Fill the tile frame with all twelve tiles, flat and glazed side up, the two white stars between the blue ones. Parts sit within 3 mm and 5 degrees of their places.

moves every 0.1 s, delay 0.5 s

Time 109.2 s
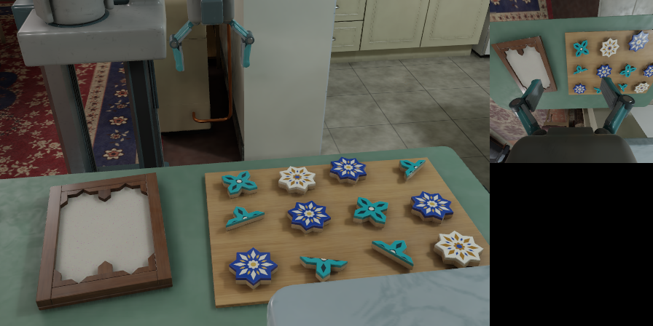C535 R488590448500600500599500513096e473541467

hold
R501503497
R502507493
R504514485500501500500
R507523476500502500500
R510532467500503500500
R512539459500503500500
R513544454500503500500
R514546451500503500500
R514547450500503500500
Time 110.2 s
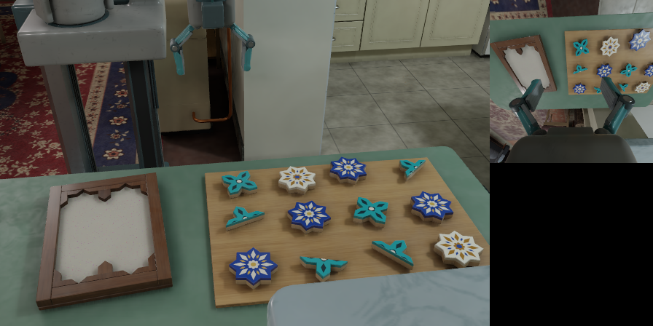C535 R489594444500600500599500512096e474544463

R514547450499504500500
R514548450499504500500
R514548451499504500500
R514548451
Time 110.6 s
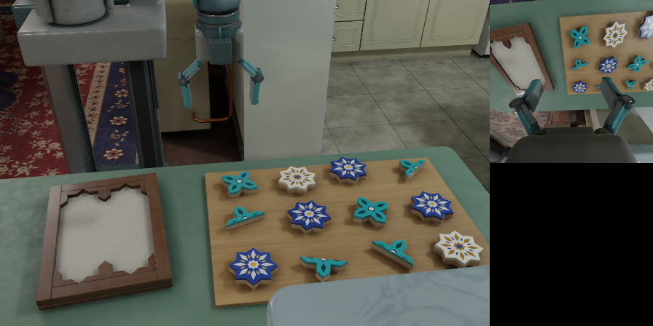C535 R493607431500600500600500509096e479554450

R514548451500503500500
R513546454500503500500
R512543458500503499500
R510536466499503499500
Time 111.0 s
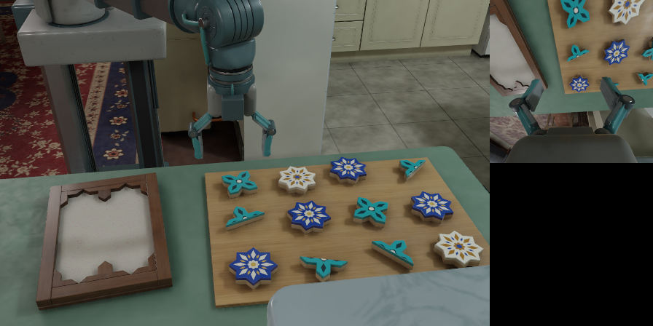C535 R498620417500600500600500505096e484567435

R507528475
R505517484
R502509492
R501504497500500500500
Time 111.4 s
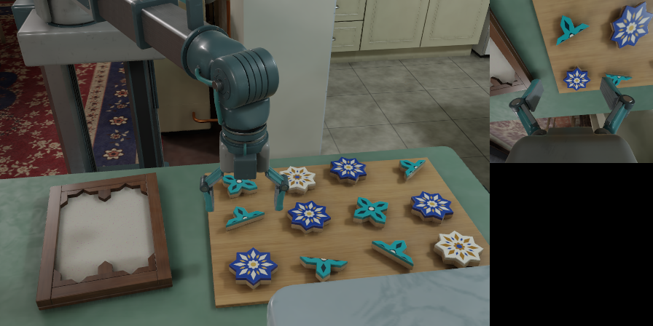C535 R503637400500600501600500501096e489580421

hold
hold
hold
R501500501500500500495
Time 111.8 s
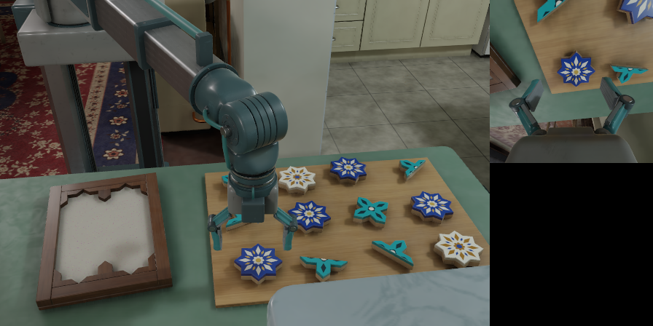C535 R505644394500600500600500500096e491586415

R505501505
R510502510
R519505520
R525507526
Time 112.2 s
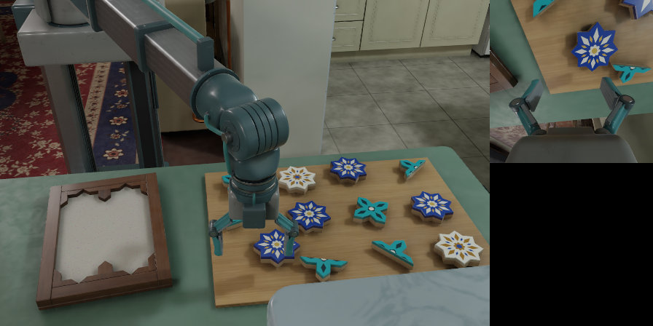C535 R505644394500600500600500500096e491586415

R525508527
R521509522
R513512514
R507515507
R503514503
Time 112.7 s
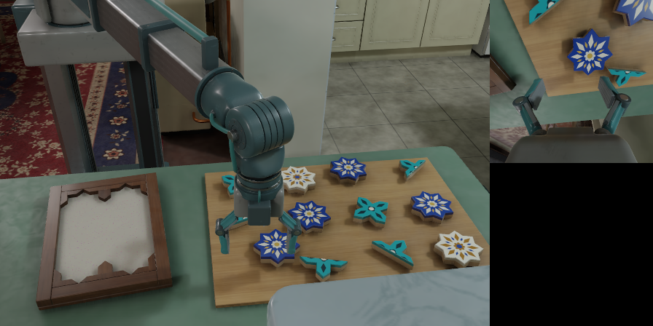C535 R509645399500600500600500500091e495587419

R501510501500499500460
R500505500500499500460
R500502499500500500460
R500501499500500500460
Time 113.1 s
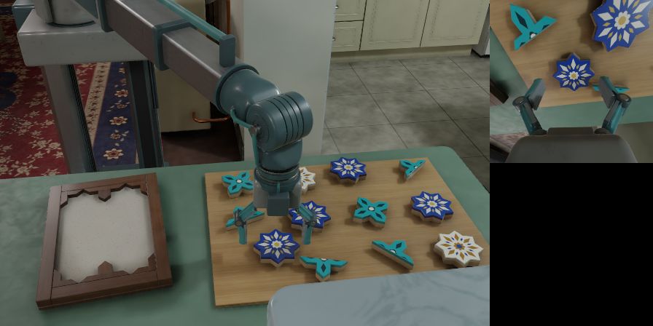C535 R514648404500600500600500500091e500590424

R500500499500500500460
R500500499500500500490
R500501499500500500490
R500501500500500500490
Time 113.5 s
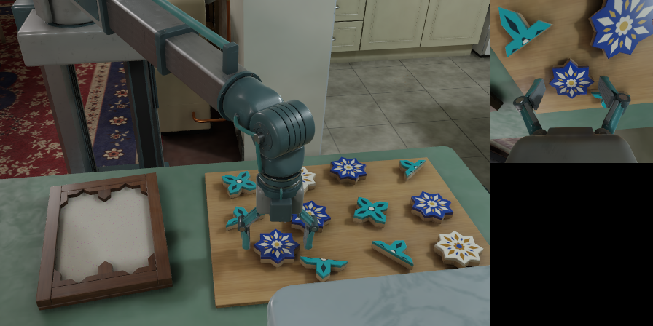C535 R515651405500600500600500500078e500592425

hold
hold
hold
R500494500
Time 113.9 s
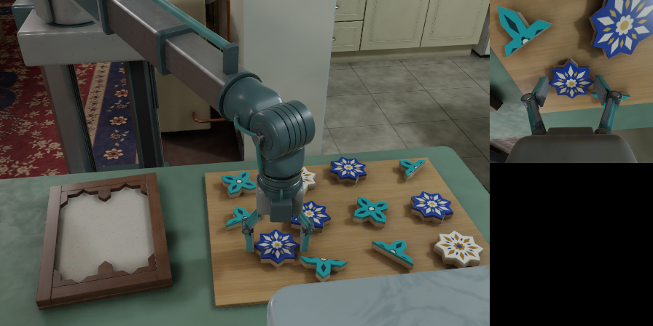C535 R515651404500600500600500500077e500592424

R499487500
R493474502500502500500
R484466505500504500500
R468468511500507500500
R453475517500510500500
R441486521500511500500
R435493522500512500500
R433497523500512500500
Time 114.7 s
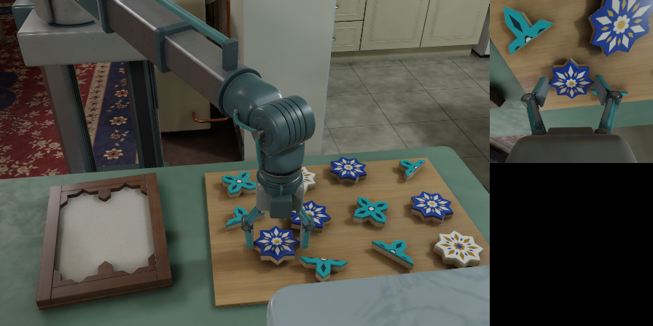C535 R513645405500600500600500499077e498587425

R432498523500512500500
R433499523500512500500
R432499523500511501500
R432500523500511501500
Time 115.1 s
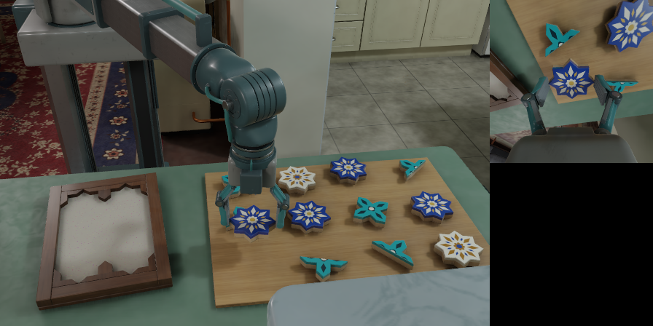C535 R499639409500600500599500489077e483582431

R433500523501511501500
R433500523501512500500
R432500523500512500500
R432501524500512500500
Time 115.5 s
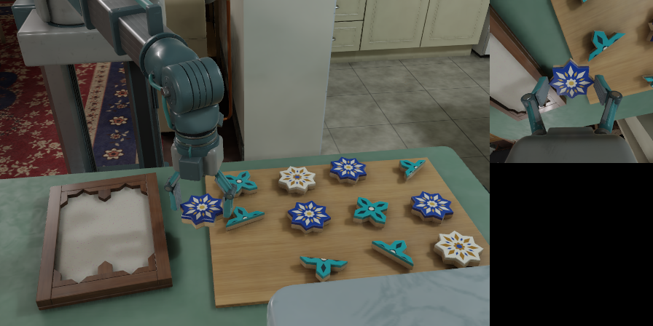C535 R478639416501600500597499476077e463581439

R433502523500512501500
R438505522500511501500
R444507519500510501500
R457508515500508501500
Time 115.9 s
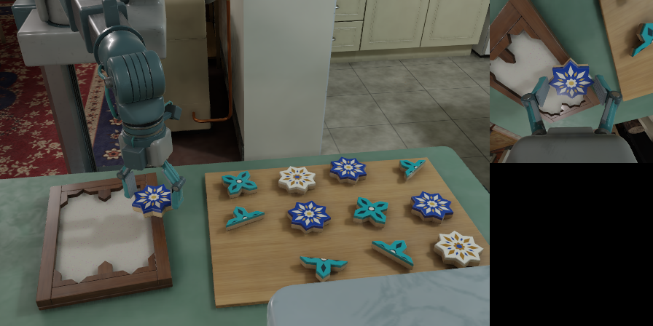C535 R454639423501600500593499463077e444582446

R469507511
R482505506500503500500
hold
hold
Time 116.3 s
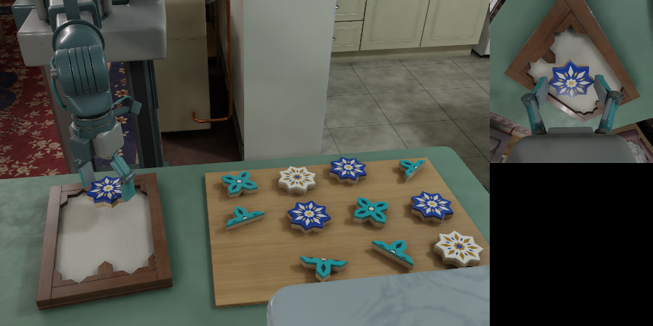C535 R434640430500600500588500452077e426583454

hold
hold
R500500501
R500502501
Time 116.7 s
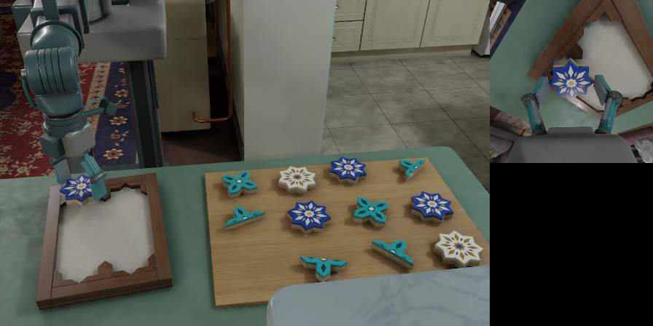C535 R426642432500600500585500448077e420584457

R499505500
R499506500
R499507500
R500507500
R500508500
R500508500
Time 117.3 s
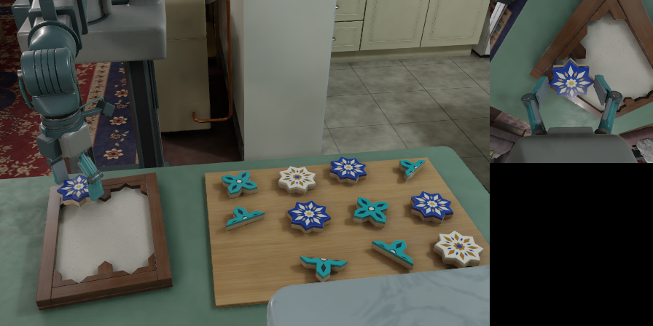C535 R425643433500600500585500447077e419585457

R500508500
R500507500
R500507500
R500507500
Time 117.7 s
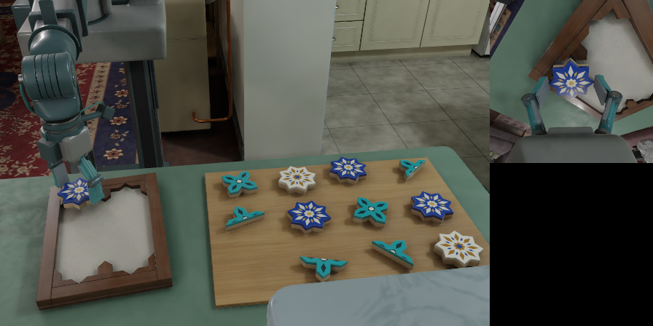C535 R425645433500600500585500447077e419587457

hold
R500504500500500500510
R500502500500500500507
hold
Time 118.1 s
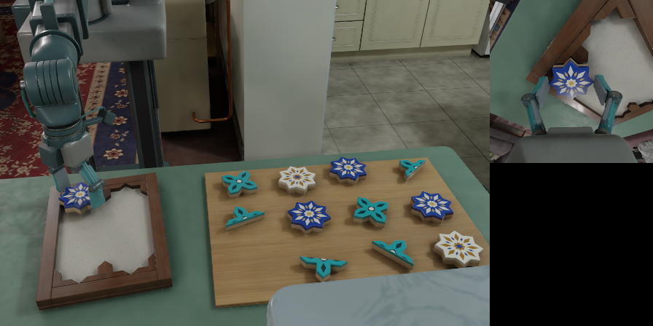C535 R425648433500600500585500447077e419589457

hold
hold
hold
hold
